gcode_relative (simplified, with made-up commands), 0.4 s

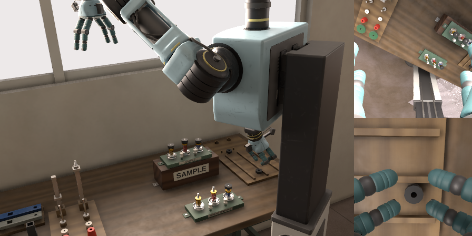R 152 -342 60, -17 -30 -94, -87 49 0, 26, tips 19 -21 109, 19 21 109, -19 21 109, -19 -21 109. L 559 115 606, 0 0 -100, 0 -100 0, 112, tips 19 66 131, 19 -66 131, -19 -66 131, -19 66 131. Base. Camera -323 847 777, 57 -73 -37, -80 -59 -5

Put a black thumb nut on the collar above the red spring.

T1 G91 G1 X0.3 Y-0.2 Z-24.8 A-0.1 B-0.2 C1.0 S26.4
